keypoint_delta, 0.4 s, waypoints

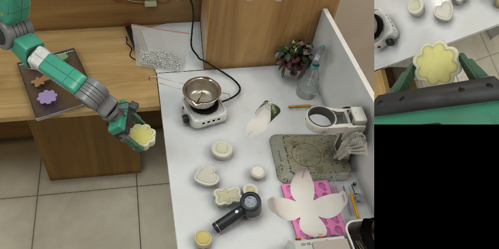R -122 1093 882, 57 82 -1, -2 0 -100, 91. Base. Camera 1248, 2 76 65, 100 -2 0

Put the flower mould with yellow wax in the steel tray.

R406518591456500537528501558 B500500500
